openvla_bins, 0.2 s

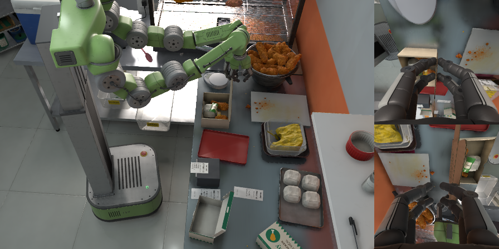R 258 -227 1643, 17 50 85, -98 3 18, 13, tips 18 -15 147, 18 14 146, -18 15 146, -18 -15 147. L 233 -253 1800, -2 79 61, 100 6 -4, 0, tips 18 8 147, 18 -7 147, -18 -8 147, -18 6 147. Base. Camera 1391, -1 -64 -77

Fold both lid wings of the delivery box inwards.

128 128 128 128 128 128 28 128 128 128 128 128 128 128 128 128 128 128 128 126 128 127 128 117 115 0 128 125 126 128 132 126 128 133 125 128 123 125 128 128 128
